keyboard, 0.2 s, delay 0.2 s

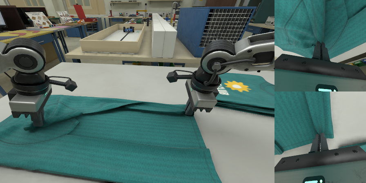R 182 293 294, 2 98 19, 10 -19 98, 5. L -302 281 236, -30 95 -7, 26 2 -97, 3. Base. Head 6 36. Camera 1122, 0 58 81, 100 0 0

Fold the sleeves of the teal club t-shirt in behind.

R> z42 L> z48
